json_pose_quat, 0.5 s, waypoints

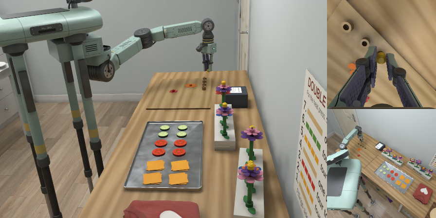R 866 -25 913, 0 0 -100, 11 -99 0, 16. Base. Camera -264 -1508 1479, 44 80 -40, 86 -51 -7
{"arm": {"position": [0.866, -0.025, 0.913], "rotation": [0.000, 0.998, 0.057, 0.000], "gripper": 0.016}, "base": [0.000, 0.000, 0.000]}

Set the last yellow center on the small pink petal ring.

{"arm": {"position": [0.835, -0.025, 1.038], "rotation": [-0.001, 0.992, 0.126, -0.002], "gripper": 0.009}}
